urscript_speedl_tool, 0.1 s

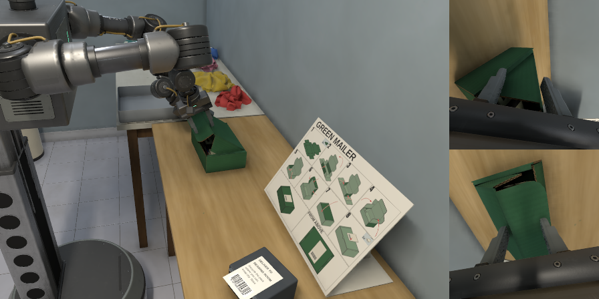R -48 578 1099, 33 92 19, -89 37 -25, 51. L -45 619 1249, 80 60 11, 60 -76 -26, 57. Base. Camera 1529, 2 52 85, 100 -5 0

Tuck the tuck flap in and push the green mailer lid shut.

speedl(in_tool([0.007, -0.040, 0.049, 0.00, 0.00, 0.00]), a=5) # right
rq_move(136) # right
speedl(in_tool([0.000, 0.000, 0.000, 0.00, 0.00, 0.00]), a=5) # left
rq_move(121) # left
set_base([0.000, 0.000, 0.00])
